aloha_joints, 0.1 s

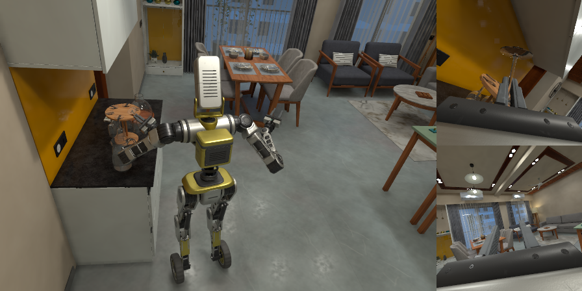R joints -49 24 48 129 111 38 107, 251 -599 348, 57 -72 40, -78 -62 0, 42. L joints 30 44 -57 112 -62 -95 -62, 497 315 290, 71 61 35, 42 -77 48, 7. Torso joints 466. Base. Camera -1165 493 1211, 75 -35 -57, -37 -92 9
[0.518, 0.768, -0.998, 1.953, -1.089, -1.657, -1.076, 0.06, -0.851, 0.428, 0.843, 2.260, 1.946, 0.657, 1.863, 0.38, 0.466, 0.000, 0.000, 0.000]

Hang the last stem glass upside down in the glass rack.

[0.542, 0.725, -1.053, 1.840, -1.126, -1.616, -1.160, 0.00, -0.851, 0.427, 0.843, 2.259, 1.945, 0.657, 1.864, 0.38, 0.466, 0.000, 0.000, 0.000]
